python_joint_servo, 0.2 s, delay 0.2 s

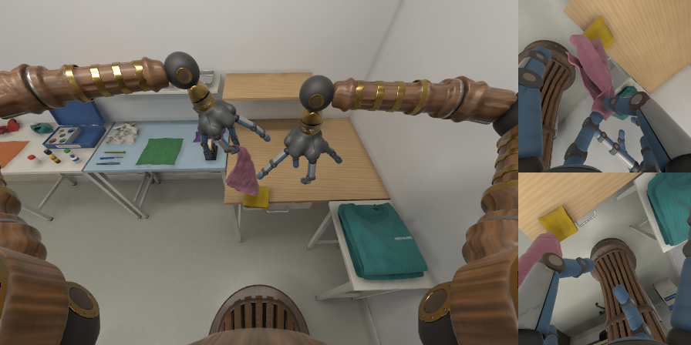R joints 46 95 -91 125 97 -88 -115, 529 -145 1197, -7 -2 -100, -97 -24 7, 52, tips 0 -36 179, 145 0 158, 0 36 179, -146 0 158. L joints 50 97 -89 118 -75 67 66, 598 81 1249, 1 -38 -93, 100 0 1, 0, tips 0 11 176, 116 0 177, 0 -9 175, -115 0 177. Torso joints 492. Base. Head 0 52. Camera 113 0 1729, 61 0 -79, 0 -100 0
right.servo_j([0.809, 1.658, -1.595, 2.180, 1.686, -1.532, -2.015])
right.gripper.move(0.052)
right.move_thumb(0.000, -0.036, 0.179)
right.move_index(0.145, 0.000, 0.158)
right.move_middle(0.000, 0.036, 0.179)
right.move_ring(-0.146, 0.000, 0.158)
left.servo_j([0.874, 1.697, -1.553, 2.063, -1.308, 1.165, 1.148])
left.gripper.move(0.000)
left.move_thumb(0.000, 0.011, 0.176)
left.move_index(0.116, 0.000, 0.177)
left.move_middle(0.000, -0.009, 0.175)
left.move_ring(-0.115, 0.000, 0.177)
torso.move(0.492)
base.move(0.000, 0.000, 0.000)
head.move(-0.001, 0.909)

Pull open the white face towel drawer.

right.move_index(0.146, 0.000, 0.157)
left.gripper.move(0.001)
left.move_thumb(0.000, -0.010, 0.161)
left.move_middle(0.000, 0.021, 0.152)
head.move(0.000, 0.909)
